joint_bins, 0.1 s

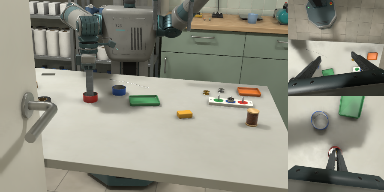R joints 107 2 -123 30 -55 85 -73, 832 -123 16, 7 1 -100, 99 10 8, 8. L joints 137 28 -114 81 -50 98 -133, 596 191 237, 0 0 -100, 0 100 0, 128. Torso joints 459. Camera 2024 51 491, -93 2 -37, 1 100 2

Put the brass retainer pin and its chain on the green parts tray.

128 128 128 129 128 128 128 18 128 128 128 128 128 128 128 255 128
